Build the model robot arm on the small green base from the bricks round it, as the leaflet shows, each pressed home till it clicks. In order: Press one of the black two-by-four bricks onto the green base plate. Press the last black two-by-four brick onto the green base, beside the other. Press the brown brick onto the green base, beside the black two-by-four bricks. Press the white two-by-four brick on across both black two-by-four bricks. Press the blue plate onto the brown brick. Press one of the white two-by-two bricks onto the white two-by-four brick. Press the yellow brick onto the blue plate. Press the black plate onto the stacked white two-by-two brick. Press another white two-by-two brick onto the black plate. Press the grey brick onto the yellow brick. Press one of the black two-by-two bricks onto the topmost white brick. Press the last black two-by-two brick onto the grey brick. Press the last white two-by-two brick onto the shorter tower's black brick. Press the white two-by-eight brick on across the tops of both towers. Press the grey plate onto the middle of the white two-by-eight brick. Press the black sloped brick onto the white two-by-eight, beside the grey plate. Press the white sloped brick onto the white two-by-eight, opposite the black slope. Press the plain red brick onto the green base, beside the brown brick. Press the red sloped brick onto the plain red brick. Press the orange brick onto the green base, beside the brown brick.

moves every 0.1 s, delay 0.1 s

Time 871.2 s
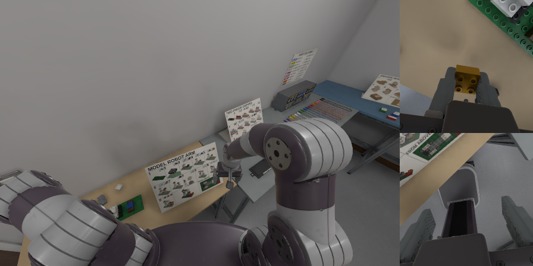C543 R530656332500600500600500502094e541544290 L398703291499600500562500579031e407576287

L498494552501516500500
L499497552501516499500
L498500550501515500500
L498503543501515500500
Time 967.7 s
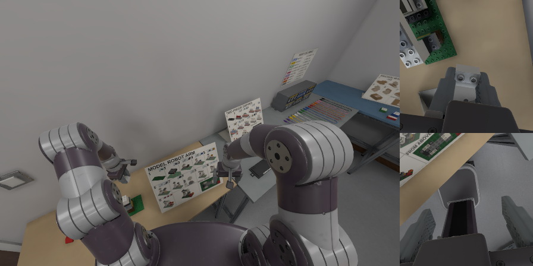C543 R530656332500600500600500502094e541544289 L394678340500600501493499600031e419563307

L494498466499481501500
L500501465499482500500
L507504467500482500500
L513507471500482500500
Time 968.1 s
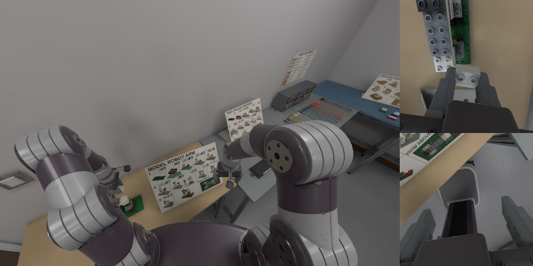C543 R530656332500600500600500502094e541544289 L394678327500600501466499594031e418560301

L513509480499485500500
L509509489499489500500
L504507496
L502505499
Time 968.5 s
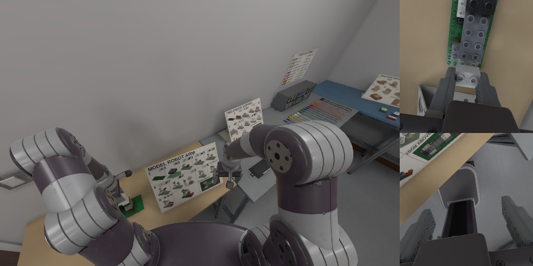C543 R530655332500600500600500502094e541544289 L397682321500600500451500587031e417561301

L501502500
hold
hold
L500500499500499500500
L499502499
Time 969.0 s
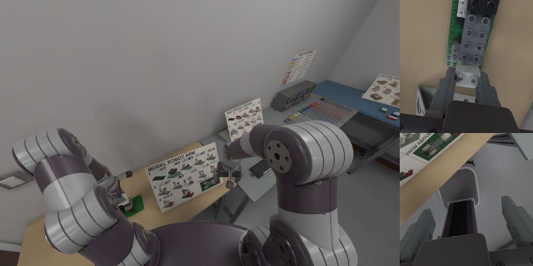C543 R530655332500600500600500502094e541544289 L397683321500600500451500587031e417561301

L499503499
L499503499
L499502499
L499501498
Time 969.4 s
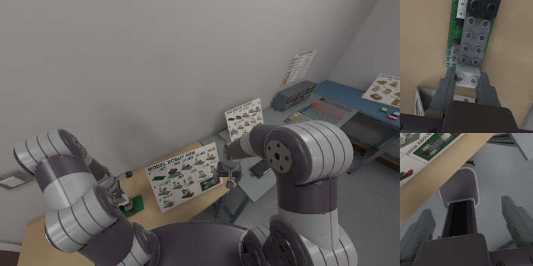C543 R530656332500600500600500502094e541544289 L397685321500600500450500587031e416563302

L500500497
L501500497
L501500499
L500500501
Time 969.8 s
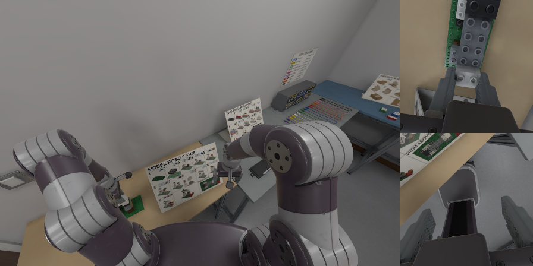C543 R530656332500600500600500502094e541544289 L396685321500600500450500587031e416563301

L500500500
L501501499
L502505499
L502510500
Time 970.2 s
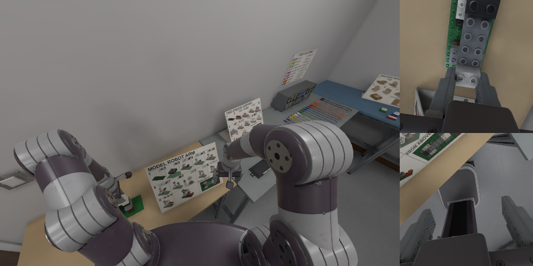C543 R530656332500600500600500502094e541544289 L396685321500600500450500587031e415563302

L502509500500500500500
hold
L501504500
L501501500
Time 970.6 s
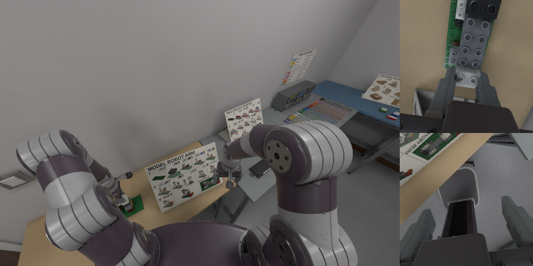C543 R530656332500600500600500502094e540544290 L396686322499600500450499587031e415564303

L501500500
hold
hold
L502500499500500500519
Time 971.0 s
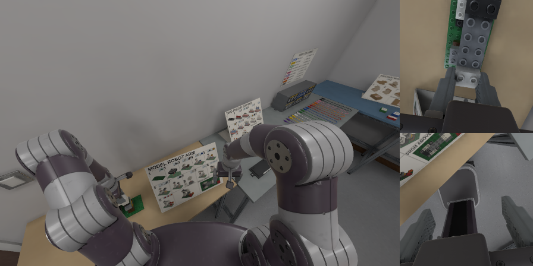C543 R530655332500600500600500502094e541544289 L396686321499600500450500587031e415563302

hold
hold
hold
L500497499
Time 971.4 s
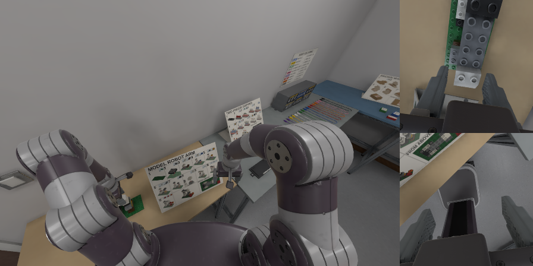C543 R530655332500600500600500502094e541544289 L397686321499600500450500587050e416564302

L501489499
L500479498500502500500
L494474497500508501500
L487474494499515502500
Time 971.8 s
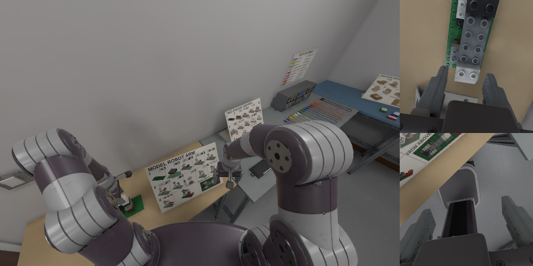C543 R530656332500600500600500502094e541544289 L396681321499600500452500588050e418559298

L479482491499519503500
L472490490499519504500
L468499490499519504500
L467503489499519504500
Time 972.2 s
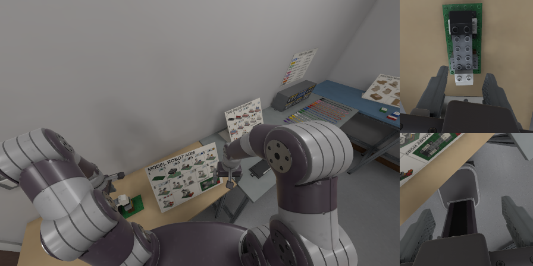C543 R530655332500600500600500502094e541544289 L386674318495600500477499597050e416557294

L468507489499519504500
L469509490499519504500
L470512491500520504500
L471513490500520504500
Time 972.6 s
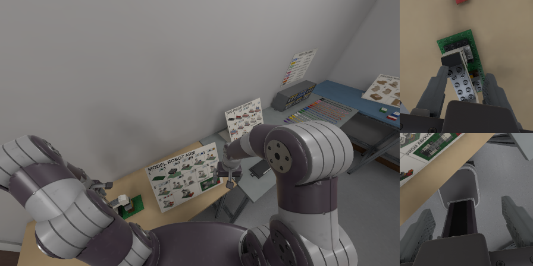C543 R530655332500600500600500502094e541544289 L374677314491600500502500600050e410560293

L472515490500519504500
L472517491501519504500
L474519492502519504500
L475520492502519505500
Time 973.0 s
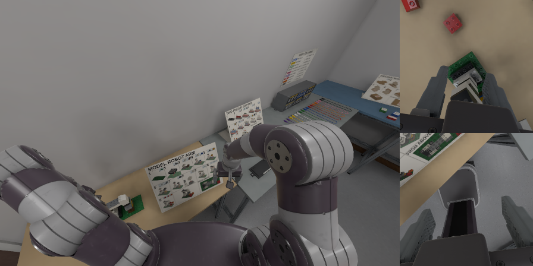C543 R530655332500600500600500502094e541544289 L361685310487599505533500594050e399568290

L477521493501519505500
L478523493501519504500
L481526494502519503500
L483528495503519503500
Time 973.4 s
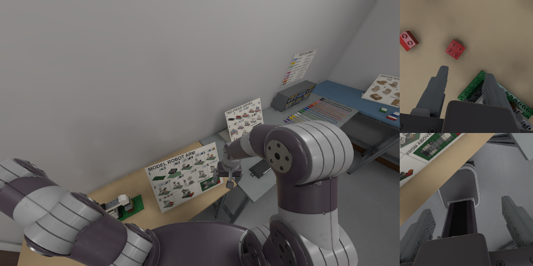C543 R530655332500600500600500502094e541544289 L351695307485598511558500581050e391578287

L487529496503519504500
L490529497503519504500e489532493
Re500499500 L494526498502517503500e493529493
L498521499502513502500
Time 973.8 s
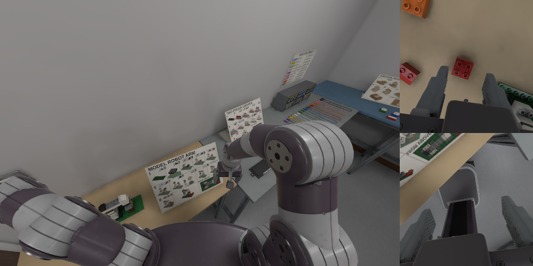C543 R530655332500600500600500502094e541544289 L346705306485597519576500565050e388588285

L500511500
L501502499501502501500
hold
hold
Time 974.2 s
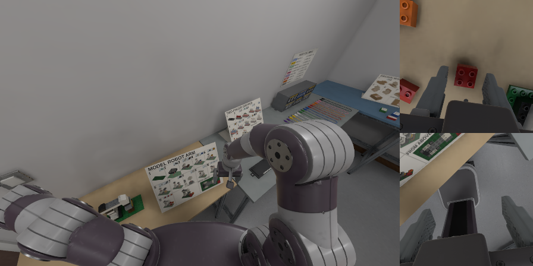C543 R530655332500600500600500502094e541544289 L346711306486596522584500555050e388594283

L500505501
L500510501
L501513501500501500500
L501512500
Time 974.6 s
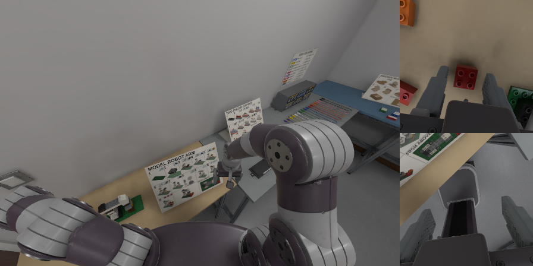C543 R530655332500600500600500502094e541544289 L345714306486596522584500555050e387598283

L501508499
L501503499
hold
hold
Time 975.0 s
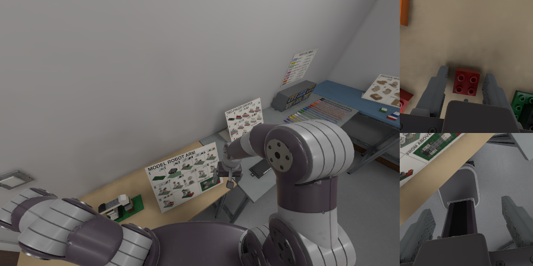C543 R530655332500600500600500502094e541544289 L346717306486596522584500554050e387600283

L501499500500500500473
hold
hold
L501499499
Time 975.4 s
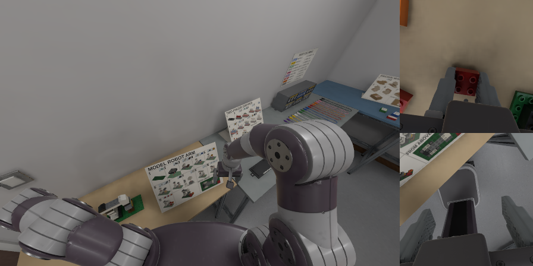C543 R530655332500600500600500502094e541544289 L346717306486596522584500554031e387600283

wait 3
Re499500500 Le494497502
hold
Re500501500 L501498499e492494503
L501489499
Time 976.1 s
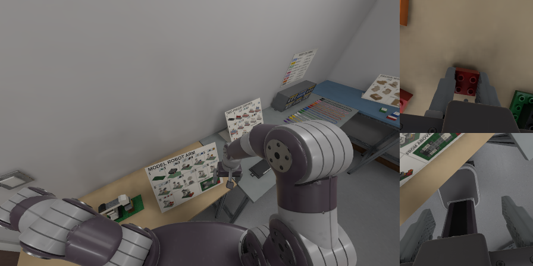C543 R530656332500600500600500502094e541544289 L346717306486596522584500554031e384599284

L501479499499500500500
L502466499496500498500
L504457498493500495500
L511453494491500493500
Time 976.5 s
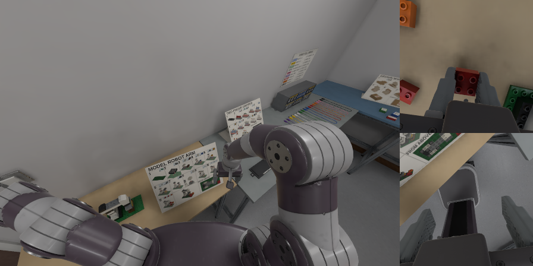C543 R530656332500600500600500502094e541544289 L346710306486597520584500554031e384591285

L518453489489501493500
L528460483489501493500
L538470478489500493500
L542482477493500495500
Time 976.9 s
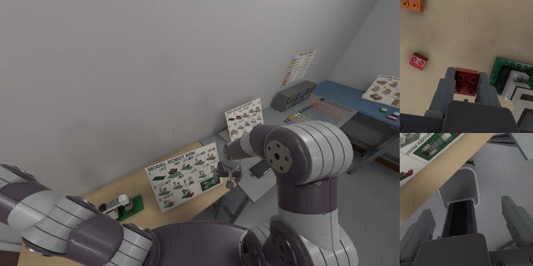C543 R530656332500600500600500502094e541544289 L354690301496600505584500554031e392571285

L542491478
L543497480499501499500
L545498484
L550499493499501499500
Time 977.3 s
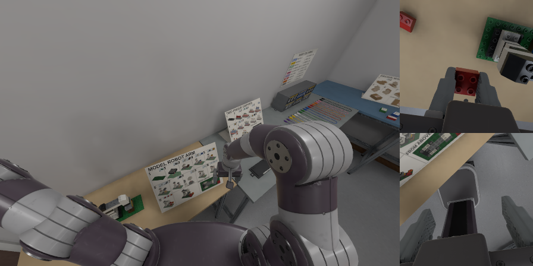C543 R530656332500600500600500502094e541544289 L369686293499600501585500553031e397565284

L553499503
L549499515
L544499525500501499490
L537500530
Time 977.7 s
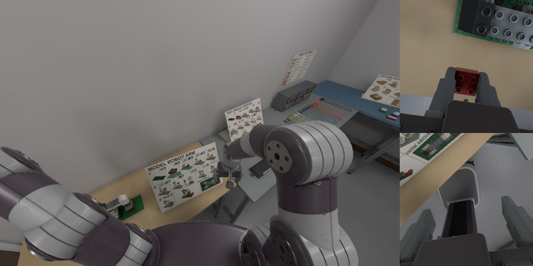C543 R530656332500600500600500502094e541544289 L392686296499600500585500552031e406560291

L531501532
L529505535500501500500
L528511537
L523522533503501502500e512521535
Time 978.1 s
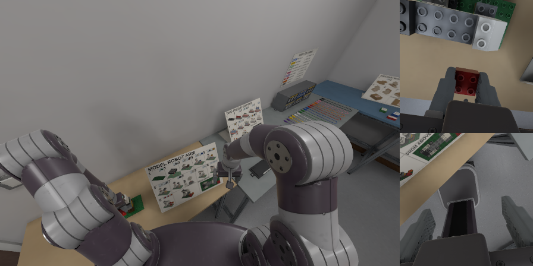C543 R530656332500600500600500502094e541544289 L405689310500600500586500551030e413563305

L516530527507501504500
L509535519511500505500
L504539508511500506500
L499535504512500506500
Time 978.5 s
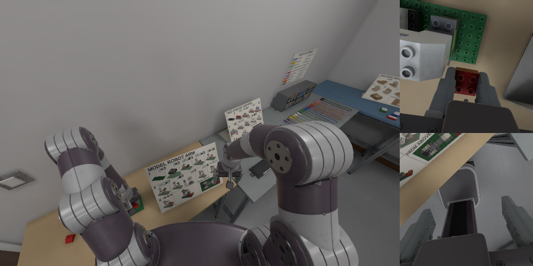C543 R530656332500600500600500502094e541544289 L411702320495599509586500551030e413577316

L498526503511501506500
L499515502509501505500
L500508500
L501503499
